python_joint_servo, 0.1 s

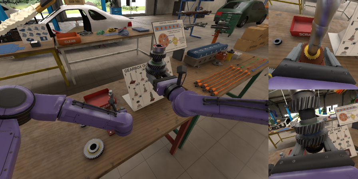R joints 131 46 55 123 -11 52 101, 599 -73 354, 91 40 2, 40 -91 0, 58. L joints 113 23 53 113 15 101 94, 573 137 110, 76 37 -54, 44 -90 0, 74. Torso joints 670. Base. Camera 140 3 619, 78 3 -62, 4 -100 0
right.servo_j([2.284, 0.809, 0.968, 2.152, -0.192, 0.905, 1.768])
right.gripper.move(0.058)
left.servo_j([1.979, 0.394, 0.923, 1.965, 0.267, 1.771, 1.637])
left.gripper.move(0.074)
torso.move(0.670)
base.move(0.000, 0.000, 0.000)

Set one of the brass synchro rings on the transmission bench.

right.servo_j([2.293, 0.816, 0.967, 2.161, -0.202, 0.912, 1.769])
right.gripper.move(0.043)
left.servo_j([1.971, 0.402, 0.917, 1.957, 0.256, 1.755, 1.641])
